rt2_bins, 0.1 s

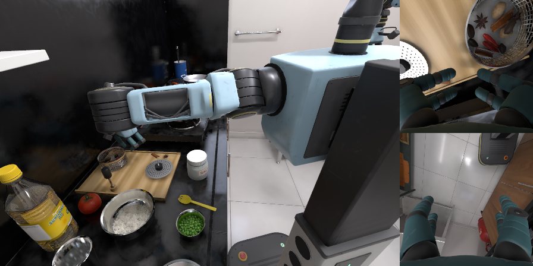R 331 -401 337, 0 0 -100, 0 100 0, 112, tips 19 -66 131, 19 66 131, -19 66 131, -19 -66 131. L 391 575 69, 5 -2 -100, 71 70 2, 30, tips 19 23 109, 19 -23 109, -19 -23 109, -19 23 109. Base. Camera -300 404 535, 83 -16 -54, -22 -97 -5

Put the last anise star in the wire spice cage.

0 128 128 128 128 128 128 0 128 128 128 128 128 128 128 128 128 128 128 128 127 109 128 125 126 142 186 128 128 128 128 128 128 128 128 128 128 128 128 128 128 128
